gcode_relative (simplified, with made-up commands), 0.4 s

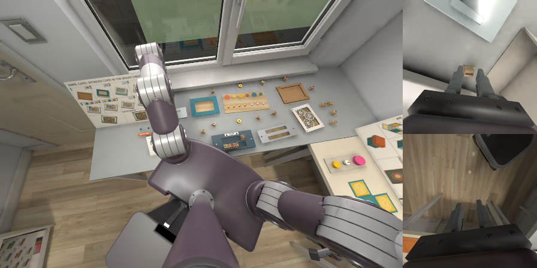R 58 -455 128, 0 0 -100, 50 87 0, 32. L 365 532 33, -10 5 -99, -84 53 11, 32. Base. Camera -11 28 815, 31 18 -93, 50 -87 0

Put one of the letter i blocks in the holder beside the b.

T2 G91 G1 X0.4 Y0.1 Z-12.2
